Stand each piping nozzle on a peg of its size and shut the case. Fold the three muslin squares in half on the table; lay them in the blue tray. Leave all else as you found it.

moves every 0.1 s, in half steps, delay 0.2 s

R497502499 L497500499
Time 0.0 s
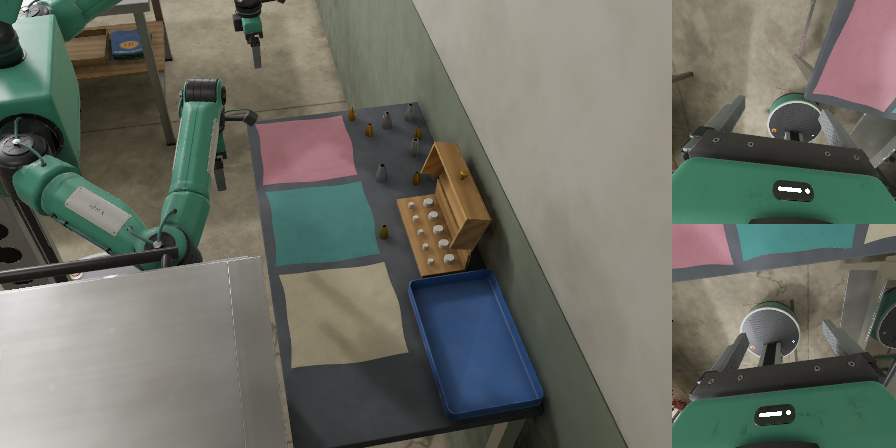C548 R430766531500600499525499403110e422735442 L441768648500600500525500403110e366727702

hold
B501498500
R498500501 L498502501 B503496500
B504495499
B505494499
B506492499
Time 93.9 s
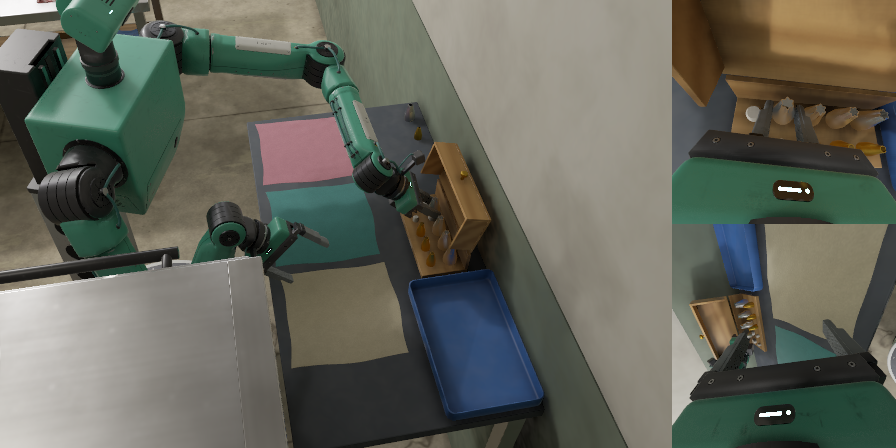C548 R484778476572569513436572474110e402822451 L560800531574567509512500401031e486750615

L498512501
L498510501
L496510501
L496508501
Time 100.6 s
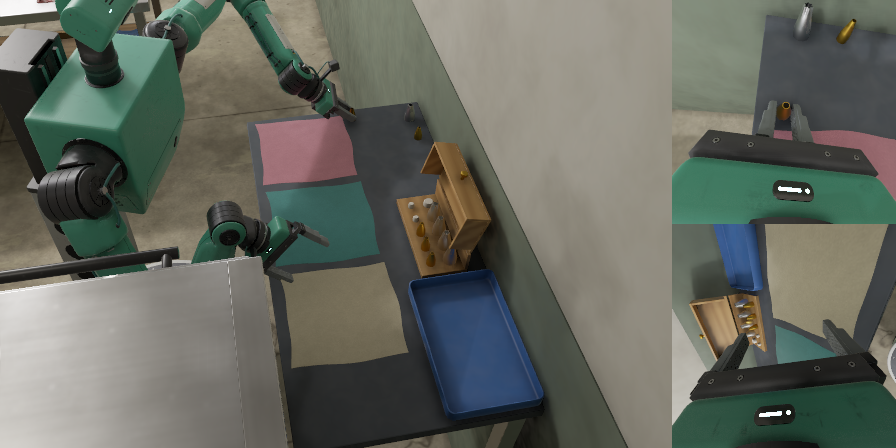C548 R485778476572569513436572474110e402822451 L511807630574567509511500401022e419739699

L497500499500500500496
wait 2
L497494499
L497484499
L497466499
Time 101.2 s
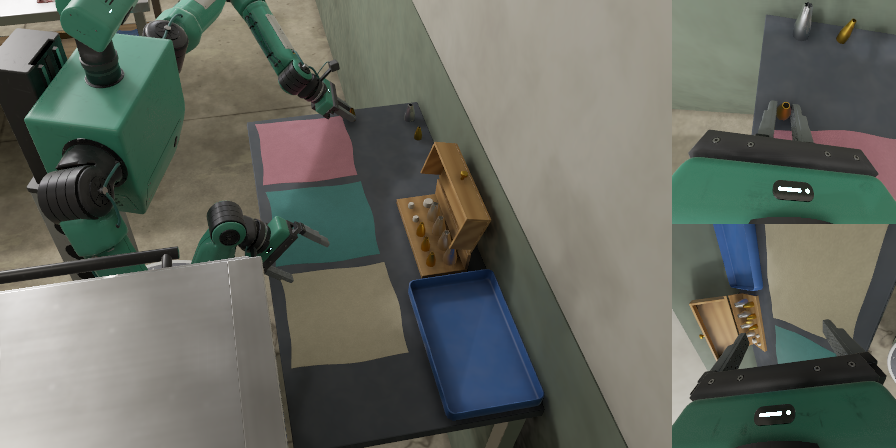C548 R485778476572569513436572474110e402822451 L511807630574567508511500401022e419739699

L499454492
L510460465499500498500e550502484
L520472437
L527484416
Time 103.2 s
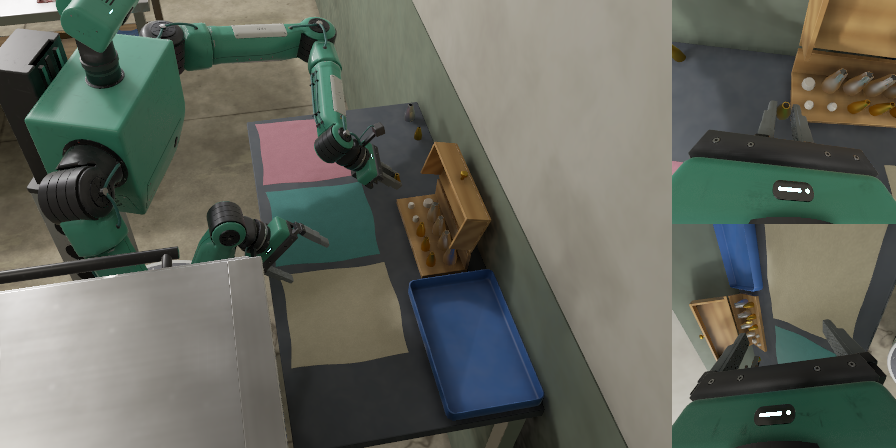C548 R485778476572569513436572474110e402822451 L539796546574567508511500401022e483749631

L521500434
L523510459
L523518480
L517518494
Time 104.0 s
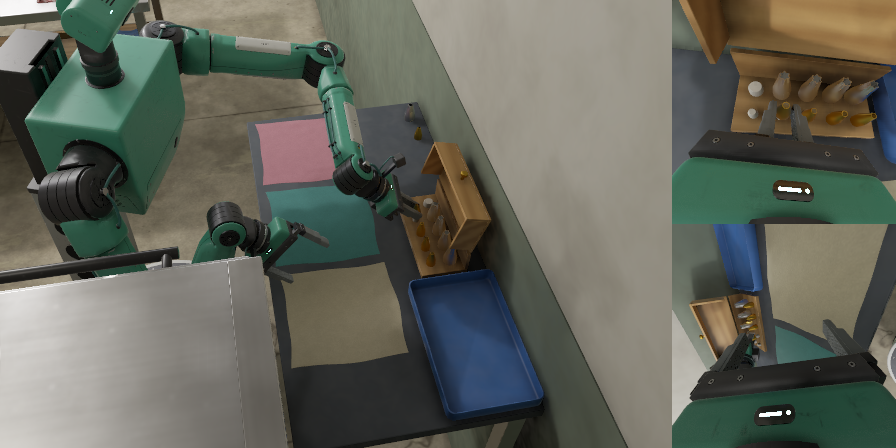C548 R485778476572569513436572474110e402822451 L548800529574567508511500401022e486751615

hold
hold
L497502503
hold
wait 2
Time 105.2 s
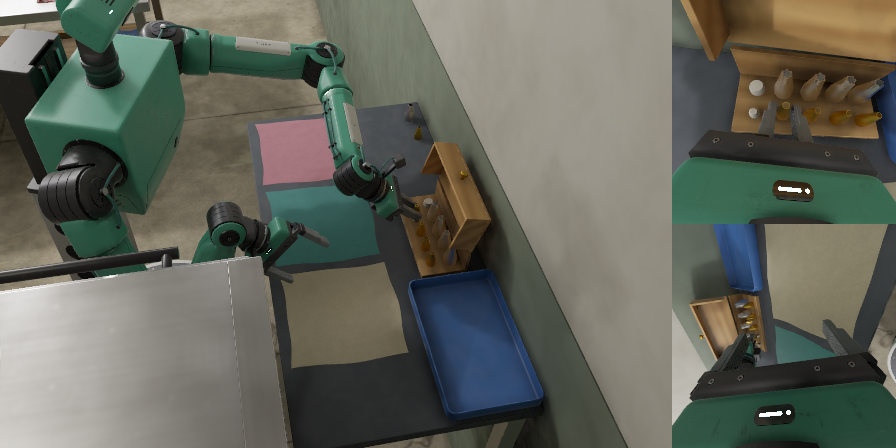C548 R484778476572569513436572474110e402822451 L548801529574567508511500401022e486752616

L496508501
L496508501
L496506501
L496506501
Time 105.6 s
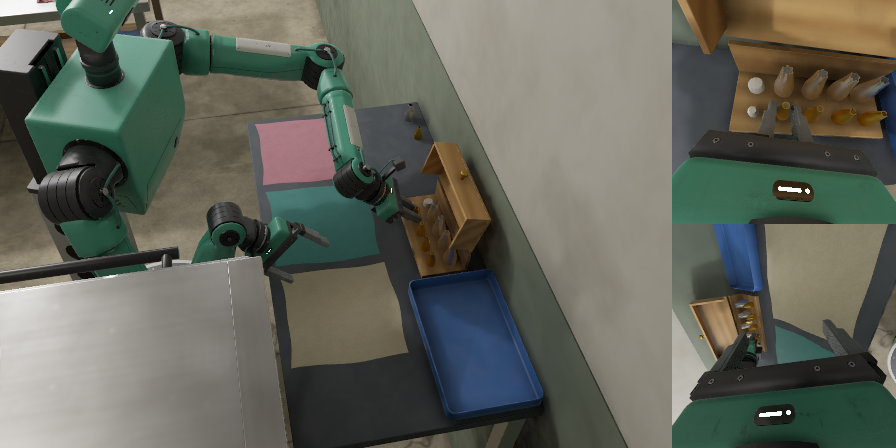C548 R485778476572569513436572474110e402822451 L548803529574567508511500401022e486753616

hold
hold
hold
L498502501500500500510
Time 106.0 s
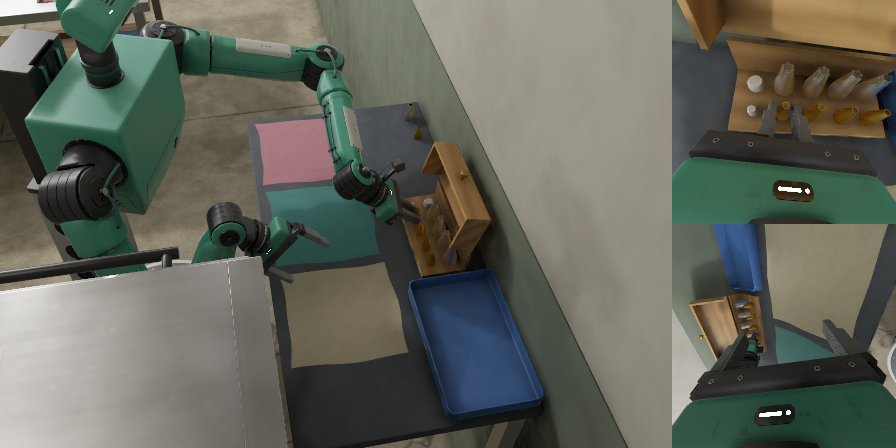C548 R485778476572569513436572474110e402822451 L548804529574567508511500401022e486754616

L498502501500500500508
hold
hold
hold
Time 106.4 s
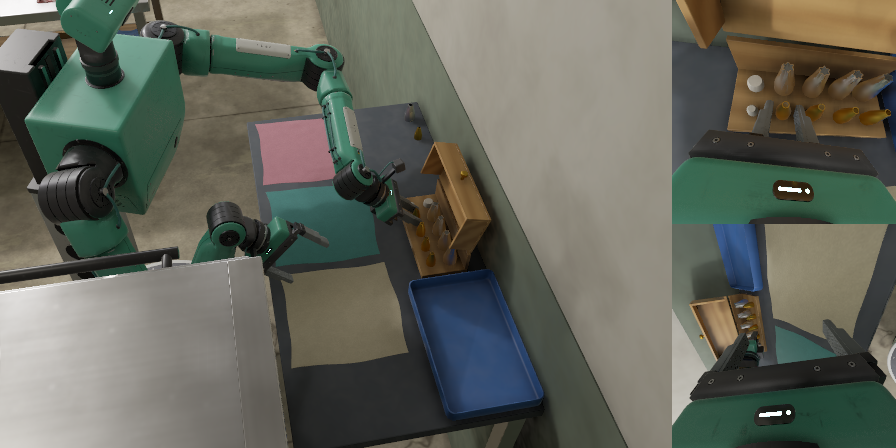C548 R484778476572569513436572474110e402822451 L548804529574567508511500401030e486754616

hold
L494494502
L488484502
L481472500e503488491
L475462500e504480494
L470450512
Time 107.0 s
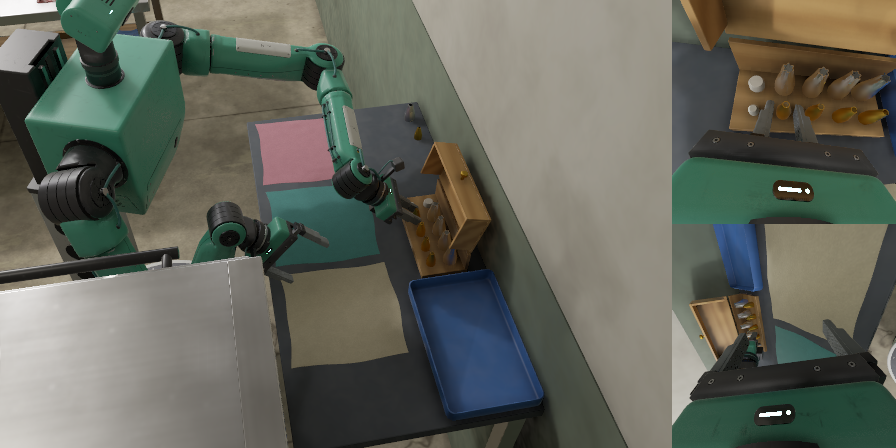C548 R485778476572569513436572474110e402822451 L547802529574567508511500401030e486752616

L466450530500498500508
L471466562
L478488587501500502505
L481498598e478496587
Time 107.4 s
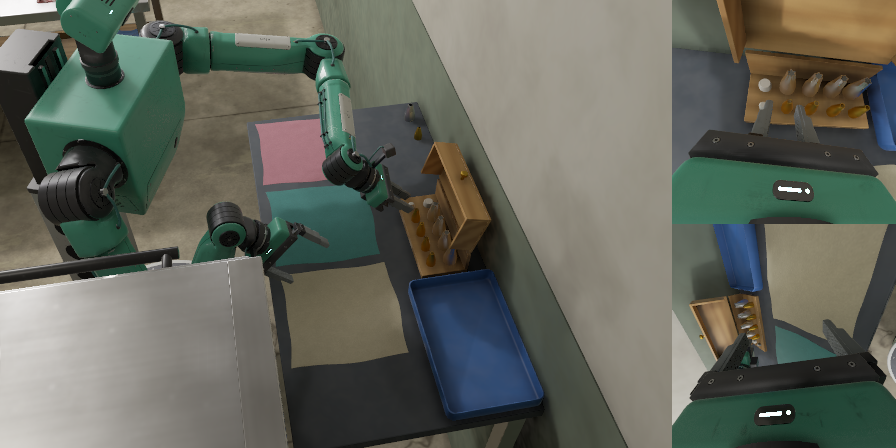C548 R484778476572568513436572474110e402822451 L540791536574566508511500401038e485747624

L484500600500500500506e474494582
L486500599e469498579
L488500599e463500581
L494502599e459498581
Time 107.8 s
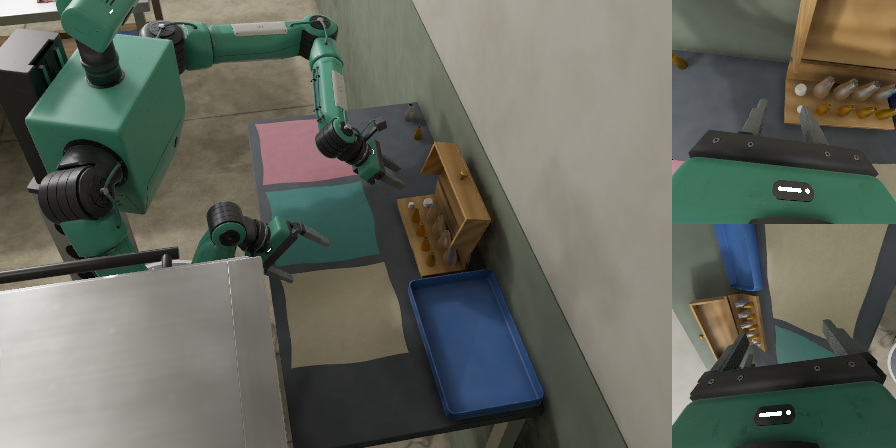C548 R485778476572568513436572474110e402822451 L537790555574567508511500401049e479745645

L500504599e457500570
L508506598e456500565
L514508596e456498558
L516508596e456494554
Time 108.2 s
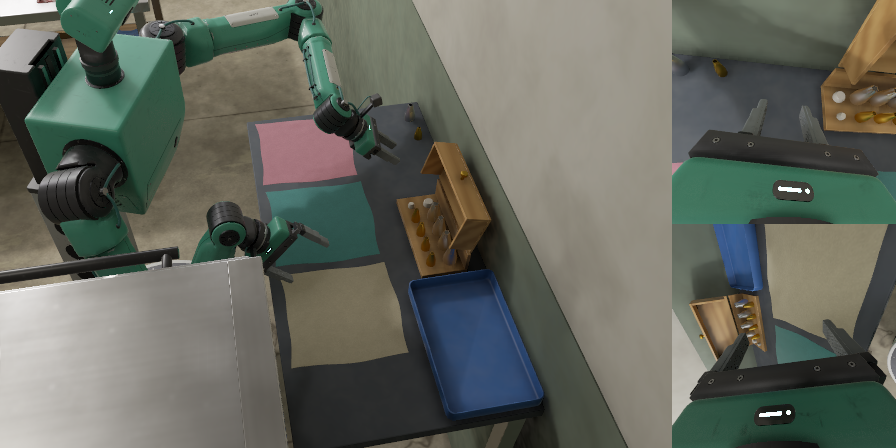C548 R485778476572568513436572474110e402822451 L537791579574567508511500401049e467744664

L514506596
L515506598498498501500
L515506598
L516506596500500500500
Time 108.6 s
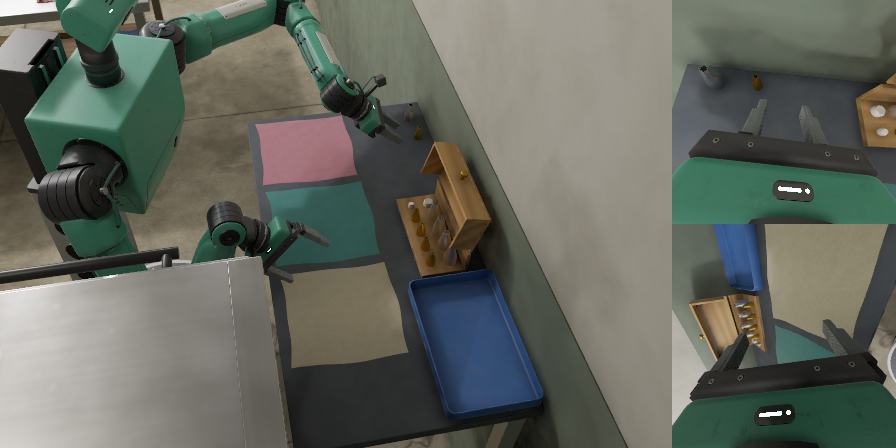C548 R485778476572569513436572474110e402822451 L541792601574567508511500401049e454742679

L515508594e465492528
L516512589
L518518582
L520534555
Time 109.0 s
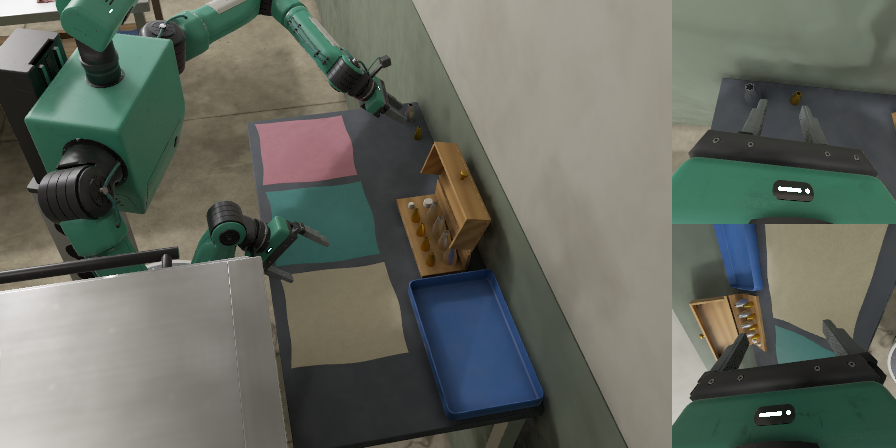C548 R485778476572569513436572474110e402822451 L545794619574567508511500401049e442740688

L519548527
L518546509
L513538502
L508526499
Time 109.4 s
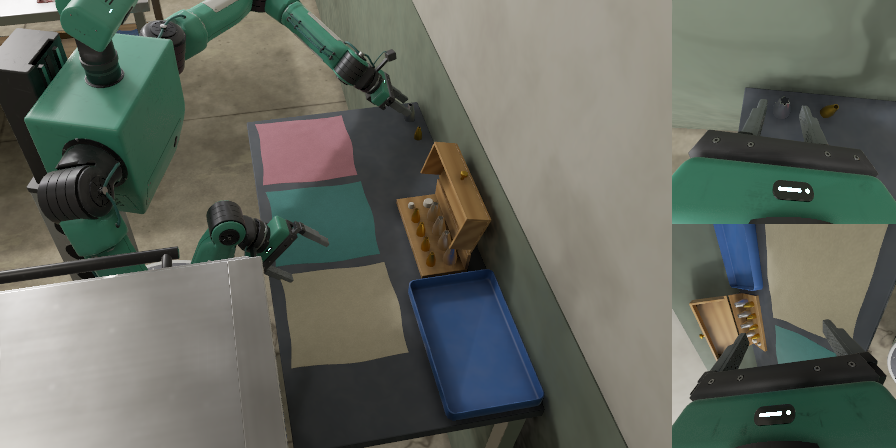C548 R485778476572569513436572474110e402822451 L551803630574567508511500401049e441743688

L502516499
L500506500
hold
hold
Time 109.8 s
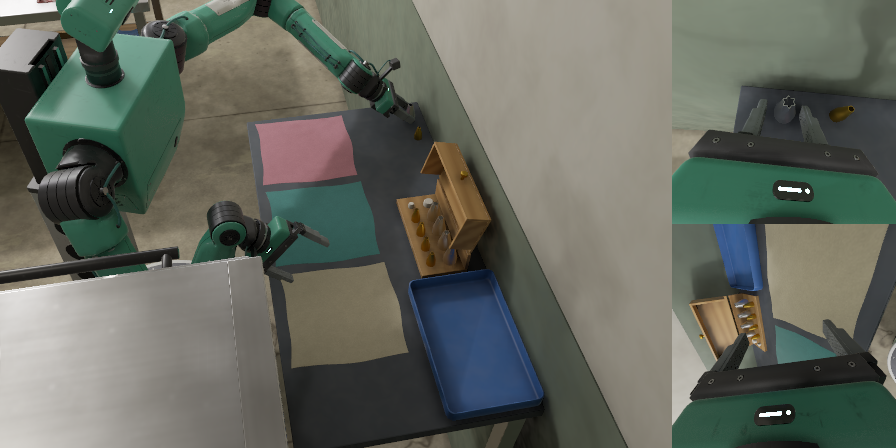C548 R485778476572569513436572474110e402822451 L552807631574567508511500401049e442744687

hold
hold
L497498497
L496498495
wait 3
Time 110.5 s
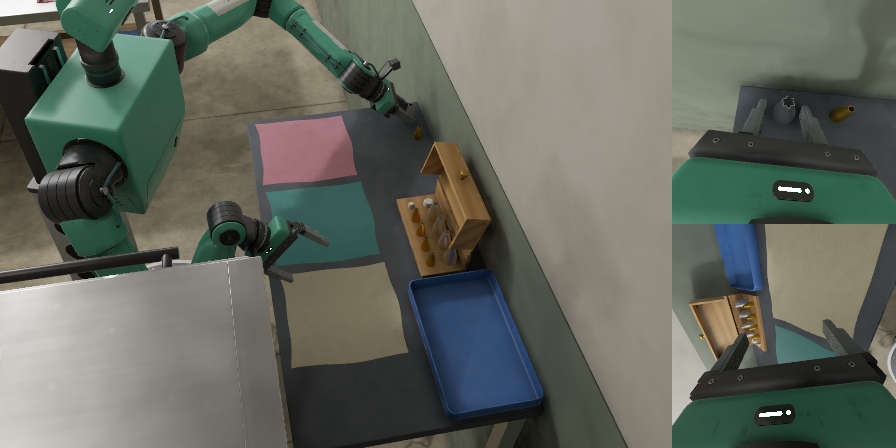C548 R485778476572569513436572474110e402822451 L552807630574567508511500401049e443744687

L499500496500500500496
hold
L497500497500500500496
L497500497500500500496
hold
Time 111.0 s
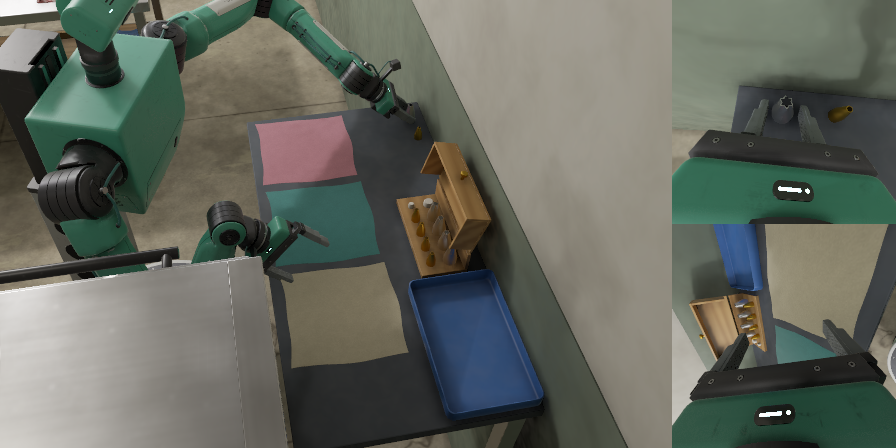C548 R485778476572569513436572474110e402822451 L552807630574567508511500401044e443744687

L497500499502500499496
hold
L496500499500500500496
hold
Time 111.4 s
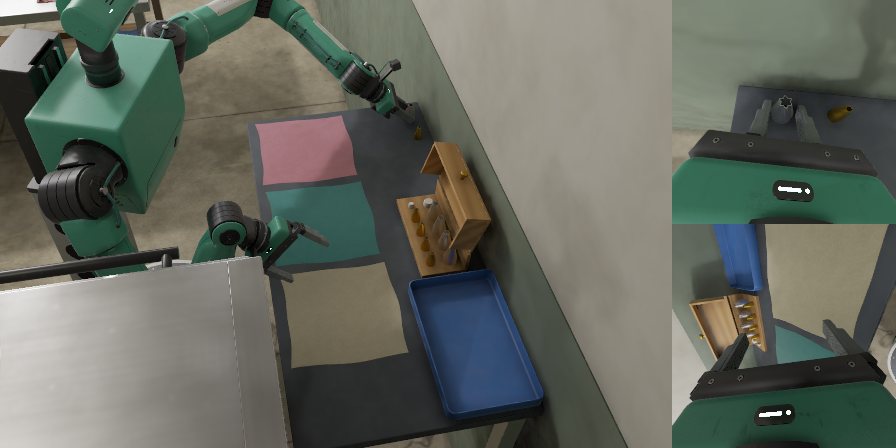C548 R485778476572569513436572474110e402822451 L552807630574567509511500401037e443744687

L497500499500500500496
hold
L497500499500500500496
hold
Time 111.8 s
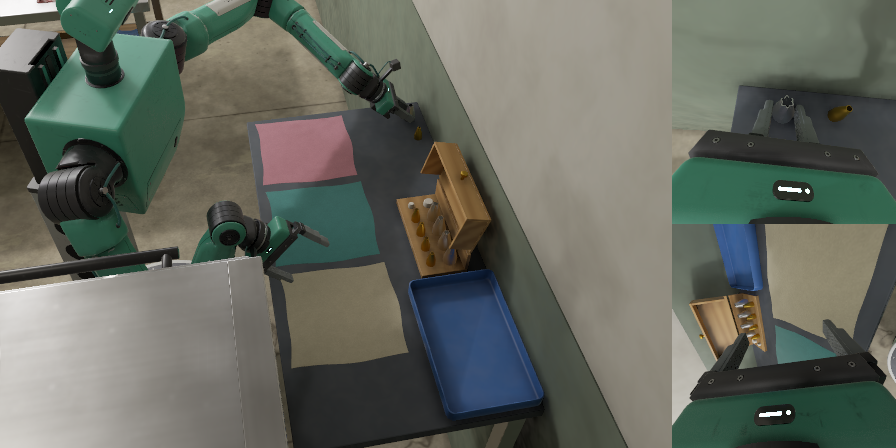C548 R485778476572569513436572474110e402822451 L552807630574567508511500401032e443744687

hold
L496494499500500500505
L493484498
L489470497e511490494
L483458493e511488494
L477456474e519494488
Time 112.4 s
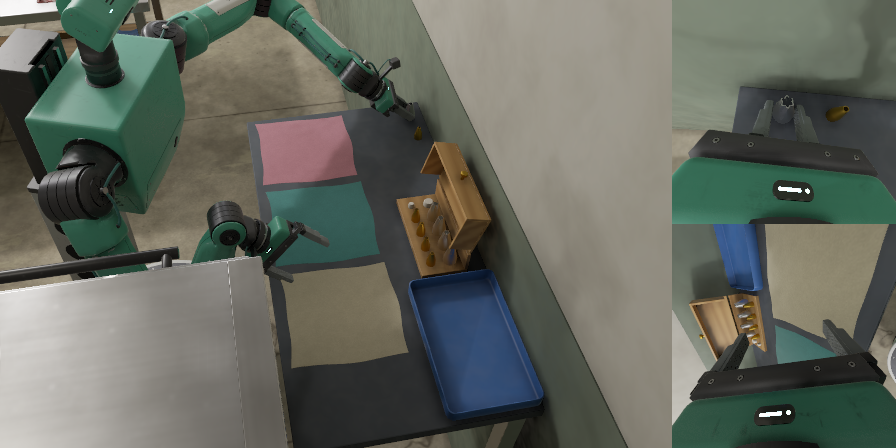C548 R485778476572569513436572474110e402822451 L551802629574567508511500401031e442743688

L474460452e531496479
L476476426e550504465
L477492409500498500500e564514452
L479498402e570518444
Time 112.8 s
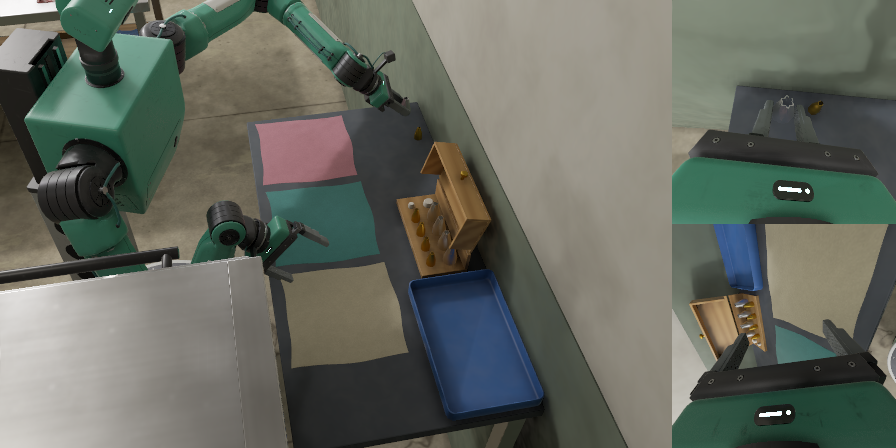C548 R484778476572569513436572474110e402822451 L546795617574567508511500401031e445741686

L479498402e572516437
L477500402500498500500e571516433
L475498403e569520427
L477498402e567520422
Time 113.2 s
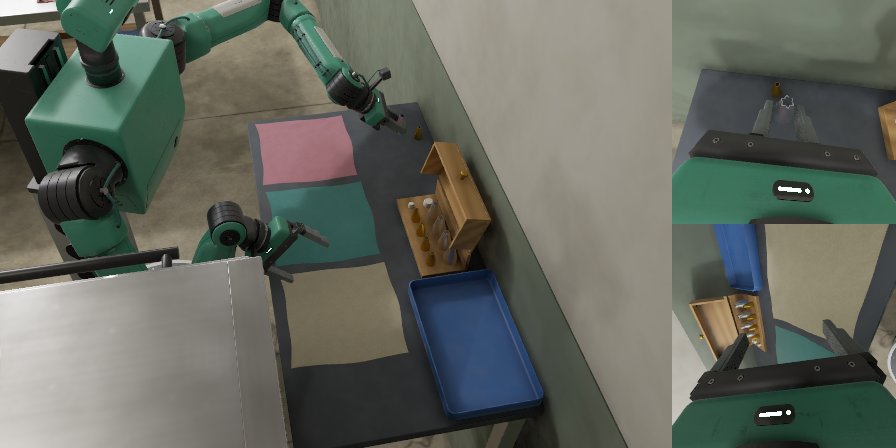C548 R485778476572569513436572474110e402822451 L542795596574567509513500401031e457743676

L477500402500498500500e566516418
L480500404e562518413
L483498402e559518408
L492500404502498499500e557514402
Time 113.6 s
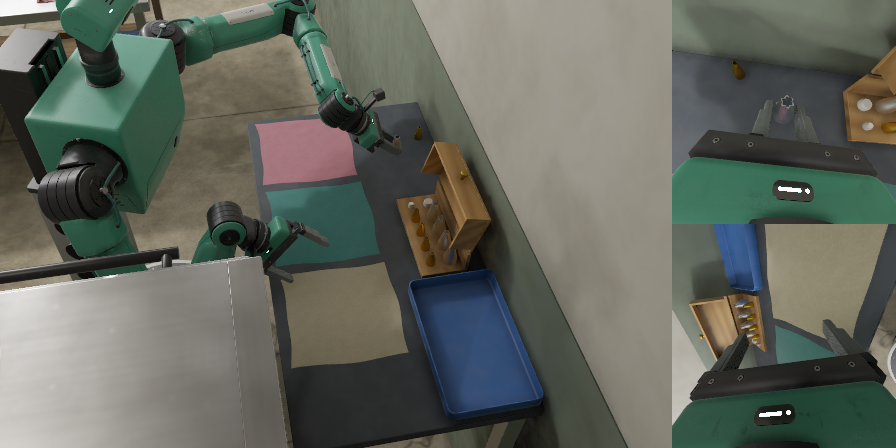C548 R485778476572569513436572474110e402822451 L538795577573567510514500401031e469746661

L502500403e552512399
L515500403e545514397
L525498408e537512400
L533500418499498498500e530510404
